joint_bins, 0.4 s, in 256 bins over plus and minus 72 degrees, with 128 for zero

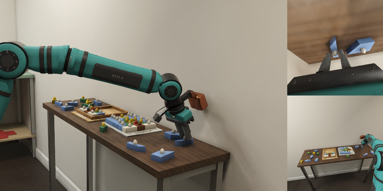R joints 12 19 85 14 54 -33, 921 -132 38, 41 11 -91, -26 96 0, 28. Camera 312 -1240 437, 35 92 -19, 93 -36 3

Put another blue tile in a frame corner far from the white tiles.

128 128 128 128 128 128 16
